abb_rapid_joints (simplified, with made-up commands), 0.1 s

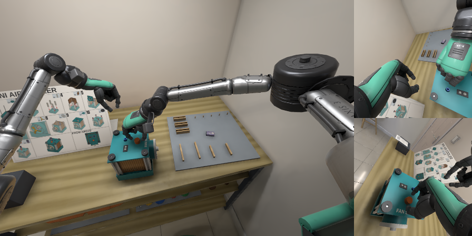R joints 93 27 -108 93 93 -34 -9, 474 50 175, 5 1 -100, 32 95 3, 20, tips 15 23 124, 15 72 126, 7 44 73, -10 40 64, -22 39 58. L joints 56 22 -28 73 65 -86 -22, 582 123 262, -13 -11 -98, -65 76 0, 6, tips 15 -32 124, 16 -63 125, 7 -43 74, -9 -40 66, -22 -39 59. Torso joints 365. Base. Head -14 41. Camera 93 -20 609, 71 -18 -68, -23 -97 1
T_ROB_R: MoveAbsJ [92.9,27.3,-108.2,93.3,93.3,-33.8,-8.5], v10, fine, tool0;
T_ROB_R: g_MoveTo 20.3;
T_ROB_R: Set_thumb [15.3,22.6,124.1];
T_ROB_R: Set_index [15.5,71.7,125.6];
T_ROB_R: Set_middle [6.5,44.1,73.5];
T_ROB_R: Set_ring [-9.8,40.0,64.1];
T_ROB_R: Set_little [-21.5,38.9,58.1];
T_ROB_L: MoveAbsJ [56.1,22.5,-28.3,72.9,65.0,-85.9,-21.8], v10, fine, tool0;
T_ROB_L: g_MoveTo 6.5;
T_ROB_L: Set_thumb [15.2,-31.6,124.5];
T_ROB_L: Set_index [15.6,-62.8,125.2];
T_ROB_L: Set_middle [6.5,-43.4,74.0];
T_ROB_L: Set_ring [-9.4,-39.8,66.0];
T_ROB_L: Set_little [-21.5,-39.2,59.4];
Set_torso [365.3];
Set_base [0.0,0.0,0.0];
Set_head [-13.6,41.2];

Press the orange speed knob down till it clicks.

T_ROB_R: MoveAbsJ [93.8,28.8,-107.8,95.1,93.5,-34.6,-8.4], v80, fine, tool0;
T_ROB_R: g_MoveTo 20.4;
T_ROB_R: Set_thumb [15.6,22.5,124.1];
T_ROB_R: Set_index [15.4,70.8,125.5];
T_ROB_R: Set_middle [6.5,44.1,74.1];
T_ROB_R: Set_ring [-9.8,40.0,65.8];
T_ROB_R: Set_little [-21.5,39.0,59.8];
T_ROB_L: g_MoveTo 6.8;
T_ROB_L: Set_thumb [15.2,-31.5,124.5];
T_ROB_L: Set_index [15.6,-62.9,125.3];
T_ROB_L: Set_middle [5.7,-43.5,73.9];
T_ROB_L: Set_ring [-9.4,-39.8,65.9];
T_ROB_L: Set_little [-21.0,-39.2,58.9];
Set_base [0.2,-0.1,0.0];
Set_head [-13.5,41.2];
